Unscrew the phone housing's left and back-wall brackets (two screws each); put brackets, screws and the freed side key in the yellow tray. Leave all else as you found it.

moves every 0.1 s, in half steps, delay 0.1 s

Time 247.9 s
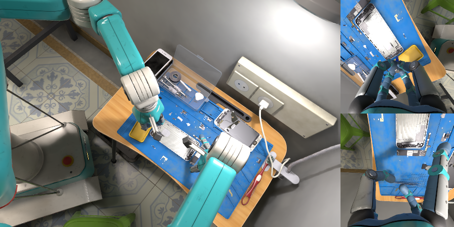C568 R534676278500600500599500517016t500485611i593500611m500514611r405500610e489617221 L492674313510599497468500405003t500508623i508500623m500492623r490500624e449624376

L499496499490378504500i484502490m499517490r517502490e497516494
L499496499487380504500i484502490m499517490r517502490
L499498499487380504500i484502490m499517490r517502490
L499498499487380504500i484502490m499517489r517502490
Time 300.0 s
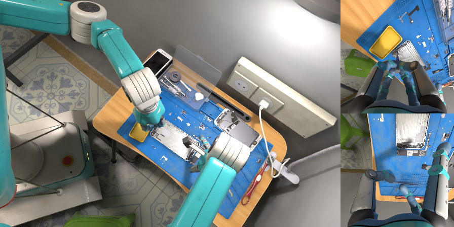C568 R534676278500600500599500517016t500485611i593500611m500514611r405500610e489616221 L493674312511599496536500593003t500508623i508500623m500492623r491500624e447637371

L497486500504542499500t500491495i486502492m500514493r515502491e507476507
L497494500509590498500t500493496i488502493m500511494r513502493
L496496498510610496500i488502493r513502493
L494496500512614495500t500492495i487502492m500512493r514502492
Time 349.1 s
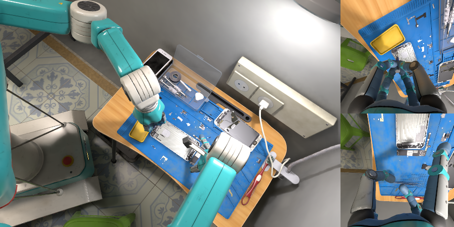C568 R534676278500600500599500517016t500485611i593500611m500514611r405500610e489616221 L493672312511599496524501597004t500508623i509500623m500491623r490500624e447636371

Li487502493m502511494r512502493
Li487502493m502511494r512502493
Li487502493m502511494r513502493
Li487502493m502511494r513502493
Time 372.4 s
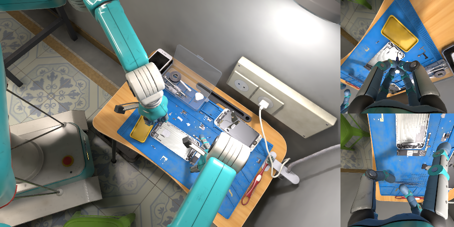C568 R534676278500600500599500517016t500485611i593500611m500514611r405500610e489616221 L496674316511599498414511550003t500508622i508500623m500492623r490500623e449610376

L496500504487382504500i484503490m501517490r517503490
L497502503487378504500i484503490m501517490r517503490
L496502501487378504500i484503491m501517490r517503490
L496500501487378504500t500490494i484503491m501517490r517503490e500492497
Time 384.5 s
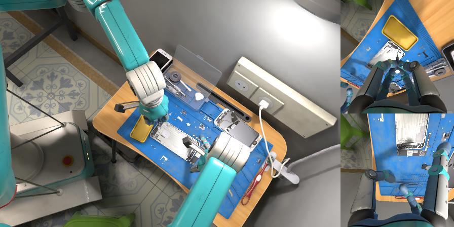C568 R534676278500600500599500517016t500485611i593500611m500514611r405500610e489616221 L496673316511599497417511554004t500508623i508500623m500491623r490500624e449610376

L496502498i488503493r513503493
L496504498i488503493r513503493
L497506500i488503493r513503493
L499504499i488503493r513503493
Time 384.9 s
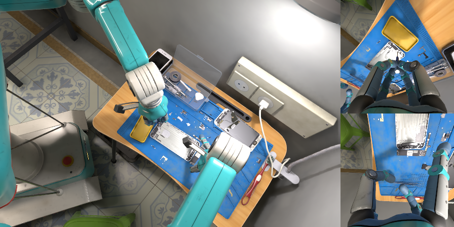C568 R534676278500600500599500517016t500485611i593500611m500514611r405500610e489616221 L496674316511599497417511554004t500509623i508500623m500491623r490500624e449611376

Li488503493r513503493
Lt500491495i488503493r514503492
Lt500492495i488503493r513503493
L499498501t500491495i488503493r514503492
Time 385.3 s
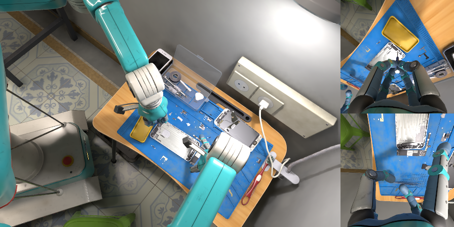C568 R534676278500600500599500517016t500485611i593500611m500514611r405500610e489616221 L496674316511599497417511554003t500508622i508500623m500491623r490500624e449611376

Lt500492496i488503494r513503493
Li488503494r513503493
Li488503494r513503493
Li488503493r513503493
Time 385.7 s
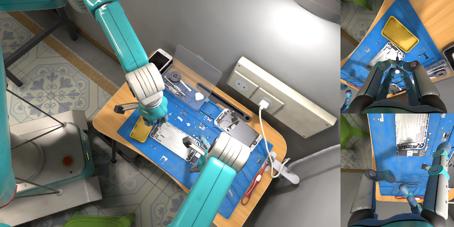C568 R534676278500600500599500517016t500485611i593500611m500514611r405500610e489616221 L496674316511599497417511554004t500509623i509500623m500491623r490500624e449611376

Li488503493r513503493
Li488503493r513503493
L500496500i488503493r513503493
L500492500i488503493r513503493
L500490500i488503493r513503493
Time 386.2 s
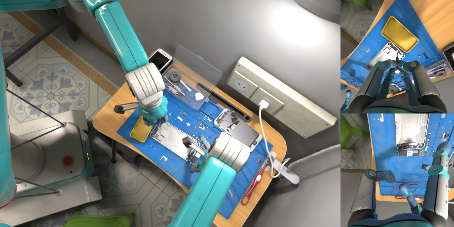C568 R534676278500600500599500517016t500485611i593500611m500514611r405500610e489616221 L496674316511599497417511554004t500509623i508500623m500491623r490500624e449611376

Li488503493r513503493
Li488503493r513503493
Li488503493r513503493
Li488503493r513503493
Li488503493r513503493
Li488503493r513503493
Li488503493r513503493
L500498500i488503493r513503493
L500500500i488503493r513503493
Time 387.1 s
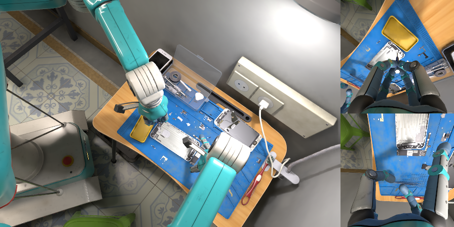C568 R534676278500600500599500517016t500485611i593500611m500514611r405500610e489616221 L496673316511599497417511554004t500509623i509500623m500491623r490500624e449611376

L499504499i488503494r513503493
L499504499i488503494r513503493
Li488503493r513503493
Lt500491494i487503492m500513492r514503492
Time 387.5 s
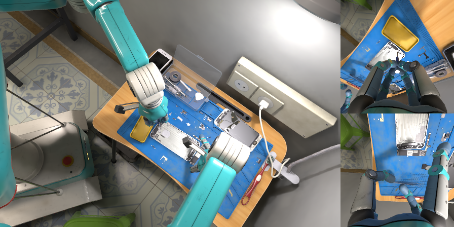C568 R534676278500600500599500517016t500485611i593500611m500514611r405500610e489616221 L496674316511599497417511554004t500509623i509500623m500491623r490500624e449611376

Lt500490494i485503491m500515491r516503491
Lt500489494i484503491m500517490r518503490
Lt500489494i484503491r518503490
Li484503491r517503490
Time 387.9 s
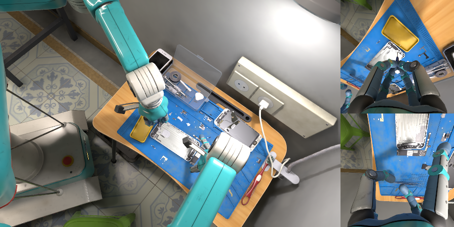C568 R534676278500600500599500517016t500485611i593500611m500514611r405500610e489616221 L496674316511599497417511554003t500508622i508500623m500492623r491500623e449611376

Li484503491r517503490
Li484503491r517503490
L499502501499478501500i484503491r517503490
L497502503494432503500i484503491r517503490
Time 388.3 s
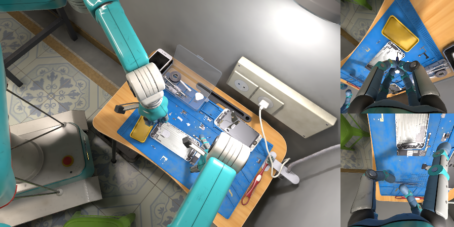C568 R534676278500600500599500517016t500485611i593500611m500514611r405500610e489616221 L496674316511599497416511553003t500508622i508500623m500492623r491500624e449611376

L496502504490394504500i484503491r517503490
L496502504487380504500i484503491r517503490
L497502503487378504500i484503491r517503490
L496502501487378504500i484503491r517503490
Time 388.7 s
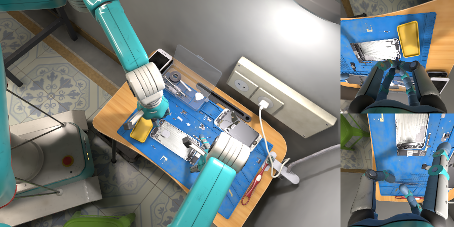C568 R534676278500600500599500517016t500485611i593500611m500514611r405500610e489616221 L496674316511599498402510481003t500508622i508500623m500492623r491500624e449611376

L496502501487378504500i484503491r517503490e499492501
L496502501487378504500i484503491r517503490
L494500500488378505500t500490494i484503490r517503489
L494500500488378505500i484503490r517503489
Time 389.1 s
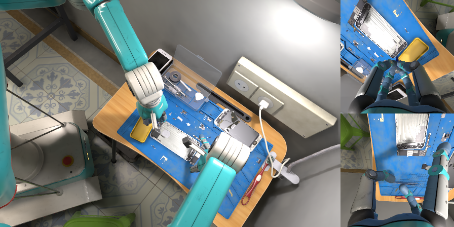C568 R534676278500600500599500517016t500485611i593500611m500514611r405500610e489616221 L495674317510599498453503412003t500508622i508500623m500492623r491500624e448609376

L496500498489378502500t500489494i484503491r517503490
L497500497489378502500i484503491r517503490
L499500496487378504500i484503491r518503490
L499500496487378504500t500490494i484503491r517503490
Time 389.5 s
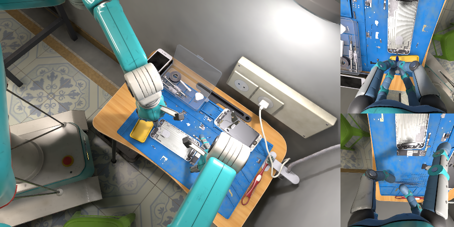C568 R534676278500600500599500517016t500485611i593500611m500514611r405500610e489616221 L494674316510600498539494408003t500508623i508500623m500492623r491500623e448608376

L499500496487378504500i484503491r518503490
L499500496487378504500i484503491r518503490
L500500497487380504500i484503490r518503489
L503500497487380504500i484503490r518503489e499488493
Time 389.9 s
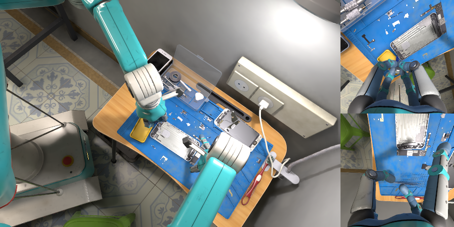C568 R534676278500600500599500517016t500485611i593500611m500514611r405500610e489616221 L494674315509599497596490473003t500508622i508500623m500492623r491500624e448607375

L503500497487378504500i484503490r518503489
L503500497489378502500i484503490r518503489
L503500500487378504500i484503490r518503489
L503500500487378504500i484503490r518503489
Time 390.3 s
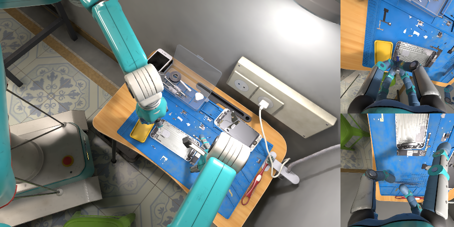C568 R534676278500600500599500517016t500485611i593500611m500514611r405500610e489616221 L495674315511599497581493558003t500508622i508500623m500491623r491500624e448605374

L503496500490400504500i484503490r518503489
L500490500494448503500i484503490r518503489
L499488501500506500500t500491495i486503492m500515491r515503491
L497488500506564497500t500493496i489503494m500512493r513503493
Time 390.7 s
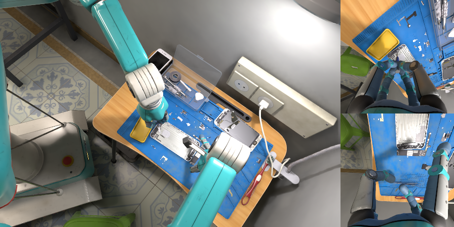C568 R534676278500600500599500517016t500485611i593500611m500514611r405500610e489616221 L495673315511599496539499592003t500508622i508500623m500491623r491500624e448603373

L494494500511600498500i489503494r513503493
L494498500513612496500t500492495i488503493r514503492
L494498500513616496500t500491495i486503492m500515492r515503491
L496498501512616495500t500490494i484503491m500516490r517503490
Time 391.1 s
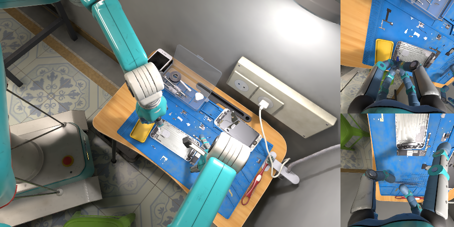C568 R534676278500600500599500517016t500485611i593500611m500514611r405500610e489616221 L495673315510599497590492544004t500508623i509500623m500491623r490500624e448604374

L497496503512616495500t500489494i484503490m500517489r518503489
L498498504513614496500i484503490r518503489
L497498503513614496500i484503490r518503489
L497498503511616498500i484503490r518503489
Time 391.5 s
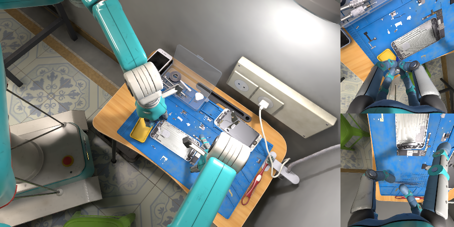C568 R534676278500600500599500517016t500485611i593500611m500514611r405500610e489616221 L494673315510599497592490461003t500508623i508500623m500492623r491500624e448606375

L498496504513616496500i484503491r518503489e500502503
L501496504513616496500i484503491r518503489
L500496503513616496500i484503491r518503489
L500498503511616498500i484503490m500516490r518503489
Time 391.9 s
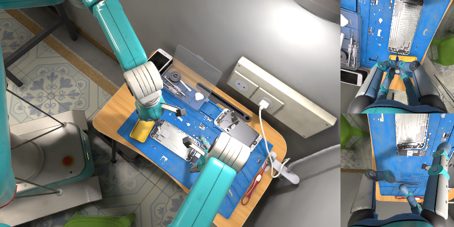C568 R534676278500600500599500517016t500485611i593500611m500514611r405500610e489616221 L494673316510600498530495405003t500508623i508500623m500492623r491500624e448607376

L501498501511616498500i484503490r518503489
L503498503513614496500i484503490r518503489
L503496500513614496500i484503490r518503489
L501496499511616498500i484503491r518503489
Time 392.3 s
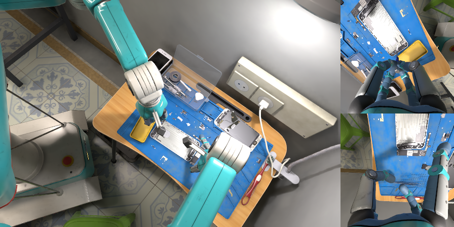C568 R534676278500600500599500517016t500485611i593500611m500514611r405500610e489616221 L495673317510599499449504414003t500508623i508500623m500492623r491500624e448609376

L501496499511616498500i484503491r518503489
L503496500512616495500i484503491r518503489e501498499
L503496497512616495500i484503490r518503489
L503496497513616496500i484503490r518503489
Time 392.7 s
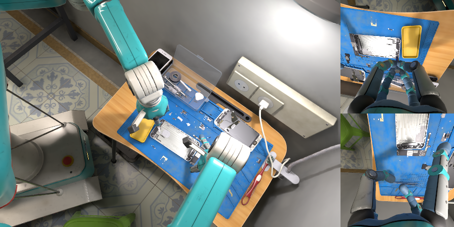C568 R534676278500600500599500517016t500485611i593500611m500514611r405500610e489616221 L495673317511599498402511483003t500508623i508500623m500492623r491500624e449610376

L502498496511604498500i484503490r518503489
L500498497509580498500i484503490r518503489
L499496499504552499500t500491495i486503492m500514492r516503491
L499496499503524500500t500492496i489503494m500511494r513503493
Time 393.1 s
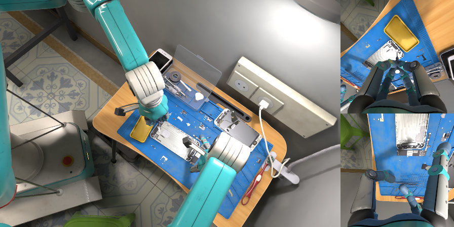C568 R534676278500600500599500517016t500485611i593500611m500514611r405500610e489616221 L496673316512599498413511549003t500508623i508500623m500492623r491500624e449610376

Li489503494r513503493
Li488503494r513503493
Li488503493r513503492
Li488503493r513503492
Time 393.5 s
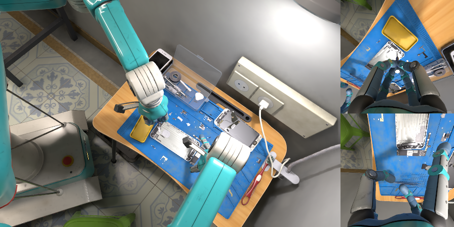C568 R534676278500600500599500517016t500485611i593500611m500514611r405500610e489616221 L496673316511599498416510554004t500509623i509500623m500491623r490500624e449611376

Li488503493r513503492
L497498500i488503494r513503493
L497502500i488503494r513503493
L500504500i488503494r513503493
L500506500t500492495i488503493r513503493
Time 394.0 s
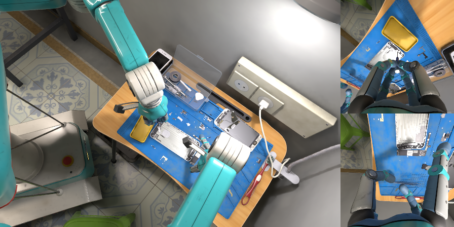C568 R534676278500600500599500517016t500485611i593500611m500514611r405500610e489616221 L496673316511599498416510554004t500508623i509500623m500491623r490500623e449611376

Li488503493r513503493
Li488503493r513503493
Li488503494r513503493
L500498500i488503494r513503493
Li488503494r513503493
Li488503493r513503493
Li488503493r513503493
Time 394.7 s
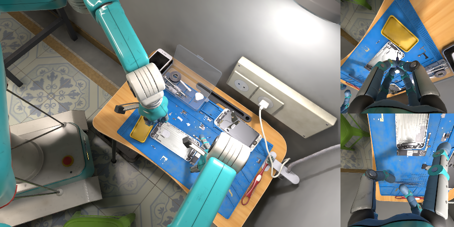C568 R534676278500600500599500517016t500485611i593500611m500514611r405500610e489616221 L496674316511599498416511554004t500508623i508500623m500491623r490500623e449611376

Li488503493r513503493
Lt500492496i488503493r513503493
Li488503493r513503493
Li488503493r513503493
Li488503493r513503493
Li488503494r513503493
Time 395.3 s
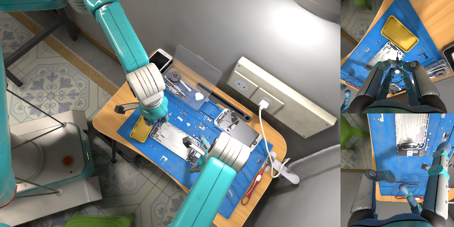C568 R534676278500600500599500517016t500485611i593500611m500514611r405500610e489616221 L496674316511599498416510554004t500508623i508500623m500491623r490500623e449611376

Li488503494r513503493
Li488503493r513503493
Li488503493r513503493
Li488503493r513503493
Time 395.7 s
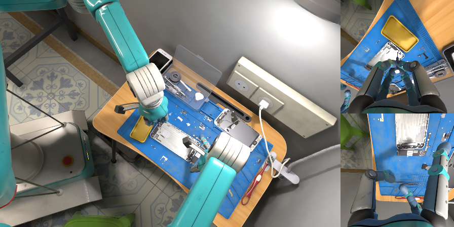C568 R534676278500600500599500517016t500485611i593500611m500514611r405500610e489616221 L496674316511599498416510554004t500508623i509500623m500491623r490500623e449611376

Li488503493r513503493
Li488503493r513503493
Li488503493r513503493
Li488503493r513503493
Li488503493r513503493
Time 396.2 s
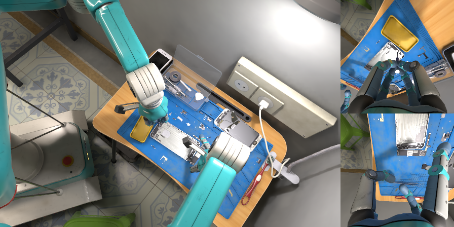C568 R534676278500600500599500517016t500485611i593500611m500514611r405500610e489616221 L496674316511599498416511554004t500508623i508500623m500491623r490500623e449611376

Li488503493r513503493
Li488503493r513503493
Li488503493r513503493
Li488503493r513503493
Li488503493r513503493
L499496499i488503493r513503493
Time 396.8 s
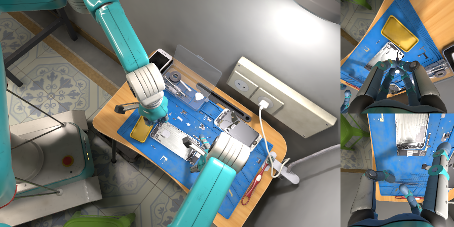C568 R534676278500600500599500517016t500485611i593500611m500514611r405500610e489616221 L496674316511599498416510554004t500508623i509500623m500491623r490500623e449611376

L497492500i488503493r513503493
L497490500i488503493r513503493
Li488503493r513503493
Li488503493r513503493
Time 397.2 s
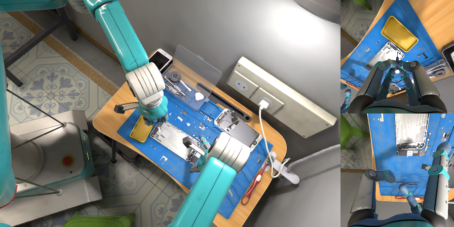C568 R534676278500600500599500517016t500485611i593500611m500514611r405500610e489616221 L496673316511599498416510554004t500508623i509500623m500491623r490500623e449611376

Li488503493r513503493
Li488503493r513503493
Li488503493r513503493
Li488503493r513503493
L500498500i488503493r513503493
L501498499i488503493r513503493
L500502497i488503493r513503493
L499504499i488503493r513503493
Li488503493r513503493
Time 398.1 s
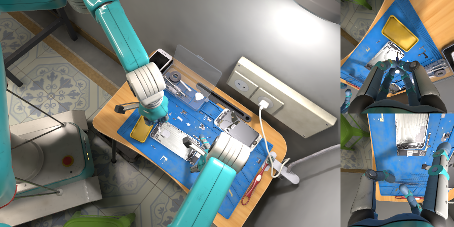C568 R534676278500600500599500517016t500485611i593500611m500514611r405500610e489616221 L496674316511599498416510554004t500508623i509500623m500491623r490500623e449611375

Lt500492495i488503493m500512493r513503493
Li488503493r513503493
Li488503493r513503493
Lt500491495i486503492m500514492r515503492
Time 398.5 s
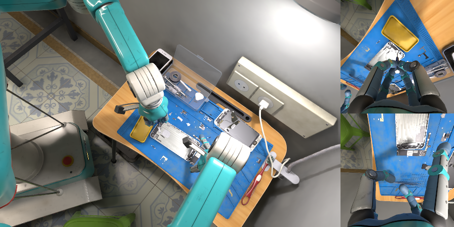C568 R534676278500600500599500517016t500485611i593500611m500514611r405500610e489616221 L496674316511599498416511554003t500508622i508500623m500491623r490500623e449611375

Lt500490494i484503491m500516491r517503490
Lt500489494i484503490m500517490r518503490
Li484503490r518503490
Li484503490r517503490
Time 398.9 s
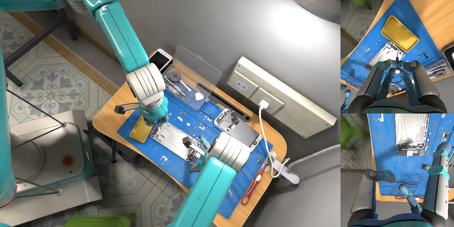C568 R534676278500600500599500517016t500485611i593500611m500514611r405500610e489616221 L496674316511599498416511554003t500508622i508500623m500492623r491500623e449611375

Li484503490r517503489
L500500500i484503490r517503489
L500500500496466501500i484503490r517503490
L499500501491418502500i484503491r517503490
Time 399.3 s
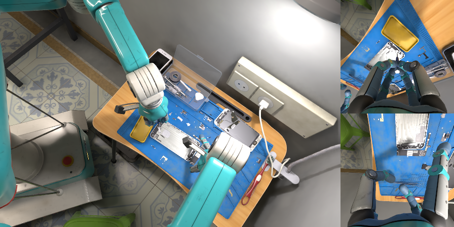C568 R534676278500600500599500517016t500485611i593500611m500514611r405500610e489616221 L496674316511599498416511554003t500508622i508500623m500492623r491500623e449611375

L497500503489388502500i484503491r517503490
L494500503489380502500i484503490r517503490
L494500503487378504500i484503490r517503490
L496500501487378504500i484503490r517503490
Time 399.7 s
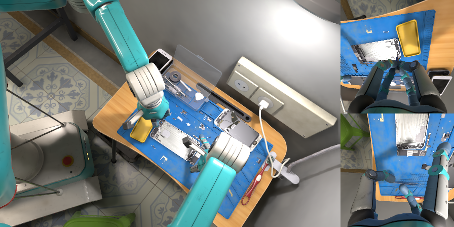C568 R534676278500600500599500517016t500485611i593500611m500514611r405500610e489616221 L496674316511599498402511485003t500508622i508500623m500492623r491500623e449611376

L496500501487378504500i484503491r517503490e500492497
L494500500487378504500i484503491r517503490
L496500498487378504500i484503491r517503490
L496500498487378504500i484503490r517503490
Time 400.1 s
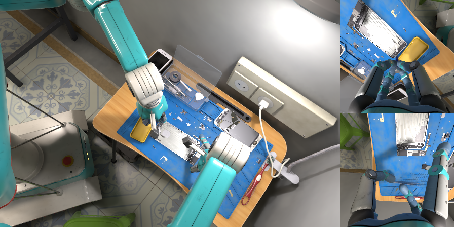C568 R534676278500600500599500517016t500485611i593500611m500514611r405500610e489616221 L495674316510599498449504414003t500508622i508500623m500492623r491500623e449610376

L497500497487378504500i484503490r517503490
L497500497487378504500i484503490r517503490
L499500496487378504500i484503491r517503490
L499500496487378504500i484503491r517503490
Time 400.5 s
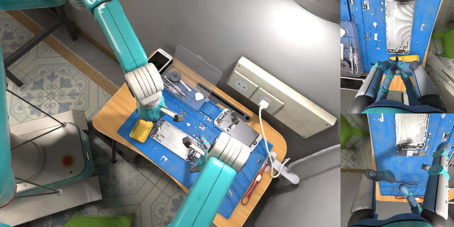C568 R534676278500600500599500517016t500485611i593500611m500514611r405500610e489616221 L494674316510600497535494406003t500508622i508500623m500492623r491500623e448609375

L499500496487378504500i484503491r517503490
L500500497487378504500i484503491r517503490
L500500497487378504500i484503490r517503490
L503500497487378504500i484503490r517503490e500490492
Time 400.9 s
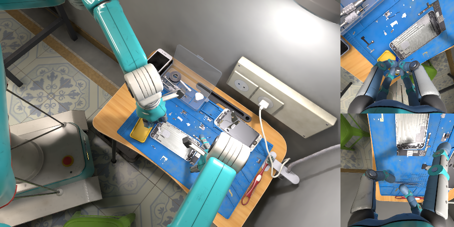C568 R534676278500600500599500517016t500485611i593500611m500514611r405500610e489616221 L494674315510599497594490469003t500508622i508500623m500492623r491500623e448608375

L503500497488378505500i484503490r517503490
L504500499488378505500t500490494i484503491r517503490
L503500500487378504500i484503491r517503490
L503500500487380504500i484503491r517503490
